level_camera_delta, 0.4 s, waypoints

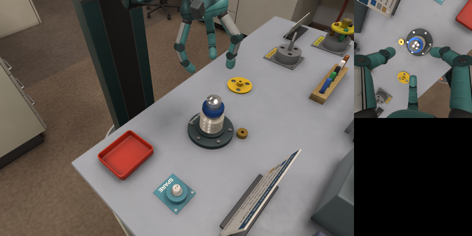R 68 302 441, 17 95 -27, -74 31 60, 76, tips 0 -47 152, 40 23 153, -40 23 153. Base. Camera 516, -2 74 67, 100 2 0

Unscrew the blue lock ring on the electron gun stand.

R514583472535511523496t500503500i498499500m502499500
